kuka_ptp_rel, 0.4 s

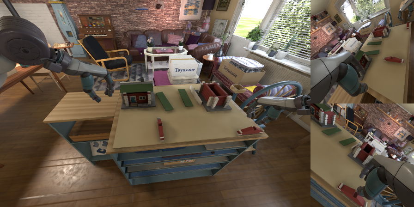R joints 98 106 -82 120 82 -42 11, 521 -575 980, 0 0 -100, 99 12 0, 31, tips 21 32 153, 30 84 155, 5 84 155. L joints 114 66 -73 127 84 -68 23, 601 176 1133, 0 0 -100, -76 65 0, 31, tips 21 -32 153, 30 -83 155, 6 -83 155. Torso joints 451. Base. Head -6 42. Camera 213 -9 1414, 74 -8 -67, -11 -99 0

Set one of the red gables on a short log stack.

R: PTP_REL {A1 -0.75, A2 1.65, A3 -2.91, A4 1.79, A5 -7.01, A6 2.15, A7 8.74}
R: GRIP(31.0)
L: PTP_REL {A1 -0.01, A2 0.12, A3 0.01, A4 0.10, A5 0.02, A6 0.05, A7 -0.01}
L: GRIP(30.7)
